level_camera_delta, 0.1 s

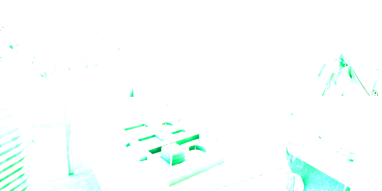R -144 431 1552, 28 81 -51, 87 0 49, 50, tips 15 2 124, 15 91 125, 6 43 74, -10 41 66, -21 39 59. Base. Camera 495, 1 31 95, 100 -2 0

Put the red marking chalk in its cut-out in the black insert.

R505526493500500499501t500500500i500500500m500500500r500500500l501500499 B500500500
